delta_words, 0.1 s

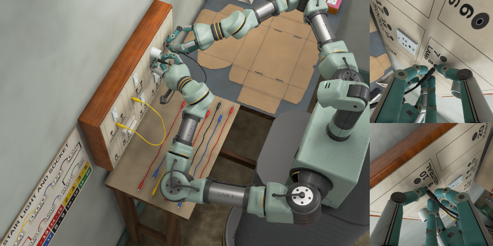R -46 1313 1050, -94 31 -14, 26 41 -88, 18, tips 0 -21 148, 14 8 145, -11 7 144. L -81 1310 978, -52 31 80, -83 -40 -39, 18, tips 0 21 148, 14 -8 146, -12 -7 145. Base. Camera 1660, 0 87 49, 100 0 0

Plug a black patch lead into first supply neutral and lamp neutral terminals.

R right 4 near 3 tipaway 1 cw 3 tipleft 2 close 3t500503499i500500500m501500500 L right 7 down 1 near 1 tipaway 1 ccw 4 tipleft 3 close 1t500499499i499501500m500500500 B500500500
